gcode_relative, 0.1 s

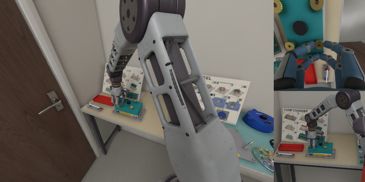R 832 123 98, 1 0 -100, -75 66 -1, 19, tips 18 -17 146, 18 18 146, -18 6 143, -18 -5 143. Base. Head -18 33. Camera 297 162 541, 80 -26 -54, -31 -95 0

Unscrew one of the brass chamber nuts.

G91 G1 X-2.8 Y1.8 Z0.1 A0.0 B0.0 C11.9 S4.6
M100 (thumb) 0.4 -1.1 1.1
M100 (index) 0.0 2.8 2.0
M100 (middle) 0.0 1.0 0.3
M100 (ring) 0.0 -1.0 0.3
